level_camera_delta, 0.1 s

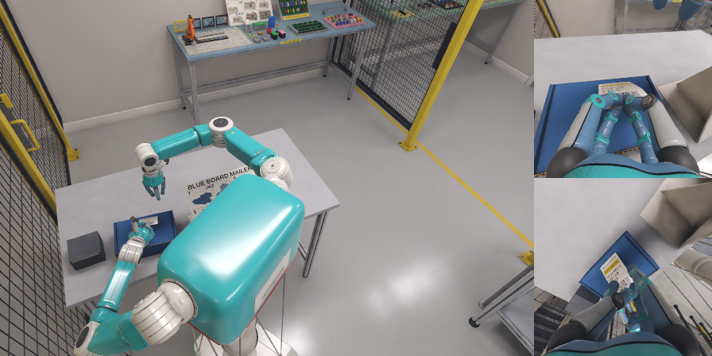R -388 1088 903, -1 100 4, 31 4 -95, 0, tips 0 19 114, 18 0 131, 0 24 131, -18 0 131. L -430 1188 806, -4 45 89, 60 -70 38, 1, tips 0 7 122, 7 0 121, 0 -8 121, -8 0 121. Base. Camera 2185, 4 74 68, 100 -5 0

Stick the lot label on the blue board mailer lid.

R494520497500500500500t500502497i501500499m500496499r501500500 L505524493500500500499t500495497i494500497m501505497r505500498 B500500500
